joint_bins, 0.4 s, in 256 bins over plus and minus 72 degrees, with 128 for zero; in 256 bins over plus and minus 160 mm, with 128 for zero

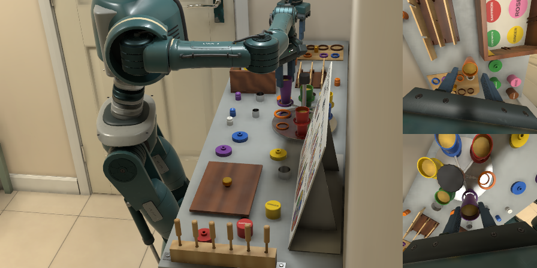R joints 88 9 -92 85 -92 87 -55, 451 28 136, 0 0 -100, -75 -66 0, 39. L joints 89 57 -96 71 -88 83 -110, 527 425 119, -1 0 -100, -83 56 1, 54. Torso joints 456. Base. Camera 251 -1705 1009, -4 86 -52, 100 -1 -8

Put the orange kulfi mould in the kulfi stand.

122 127 124 126 123 122 127 0 123 127 127 127 127 122 128 124 128 128 128 128
